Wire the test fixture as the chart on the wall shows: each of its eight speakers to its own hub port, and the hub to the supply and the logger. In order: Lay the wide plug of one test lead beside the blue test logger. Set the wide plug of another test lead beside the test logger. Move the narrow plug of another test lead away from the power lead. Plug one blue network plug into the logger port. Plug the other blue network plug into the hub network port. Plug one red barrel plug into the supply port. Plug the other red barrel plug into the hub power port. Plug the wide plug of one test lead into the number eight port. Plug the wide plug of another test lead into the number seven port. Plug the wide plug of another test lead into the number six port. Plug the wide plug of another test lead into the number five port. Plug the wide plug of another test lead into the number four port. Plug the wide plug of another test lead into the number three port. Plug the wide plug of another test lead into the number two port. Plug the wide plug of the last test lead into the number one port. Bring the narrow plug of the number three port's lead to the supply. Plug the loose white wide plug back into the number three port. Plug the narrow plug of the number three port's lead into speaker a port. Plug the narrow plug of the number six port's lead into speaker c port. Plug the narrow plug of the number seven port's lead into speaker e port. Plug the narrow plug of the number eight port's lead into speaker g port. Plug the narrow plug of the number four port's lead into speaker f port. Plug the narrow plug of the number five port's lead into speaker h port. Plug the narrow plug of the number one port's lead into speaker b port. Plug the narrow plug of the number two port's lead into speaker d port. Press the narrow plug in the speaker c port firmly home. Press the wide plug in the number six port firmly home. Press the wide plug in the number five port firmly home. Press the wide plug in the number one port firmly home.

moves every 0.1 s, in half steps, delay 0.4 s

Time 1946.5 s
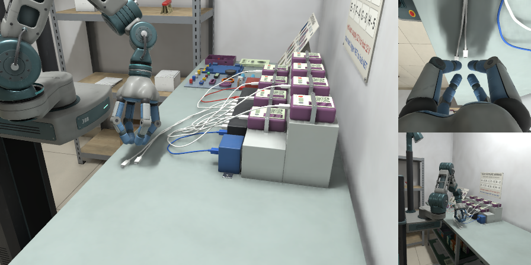C526 R459602453491591458555470422025t500478658i523500657m500522657r478500657e421490464

R504534500503500513500
R503532499503500508500
R500524500
R500518500
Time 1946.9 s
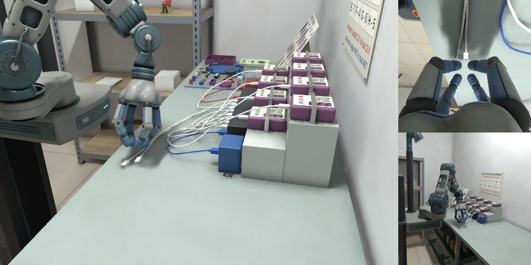C526 R460606453485591460557475422025t500478658i523500657m500522657r478500657e427493465

R502510501
R500506500
hold
hold
